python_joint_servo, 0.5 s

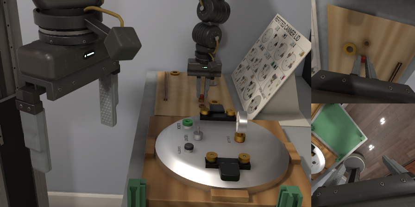R joints 100 44 -113 105 -72 3 150, 502 -329 335, 0 0 -100, 0 -100 0, 110. L joints 56 61 -118 89 -31 -15 -129, 323 493 39, -1 0 -100, -89 -46 0, 14. Torso joints 945. Base. Camera 777 -625 567, -45 78 -43, 86 50 2
right.servo_j([1.748, 0.768, -1.978, 1.840, -1.265, 0.050, 2.624])
right.gripper.move(0.110)
left.servo_j([0.977, 1.068, -2.065, 1.558, -0.548, -0.263, -2.244])
left.gripper.move(0.014)
torso.move(0.945)
base.move(0.000, 0.000, 0.000)

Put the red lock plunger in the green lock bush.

right.servo_j([1.747, 0.768, -1.978, 1.836, -1.264, 0.051, 2.621])
left.servo_j([1.056, 1.117, -2.037, 1.712, -0.654, -0.327, -2.178])
left.gripper.move(0.008)
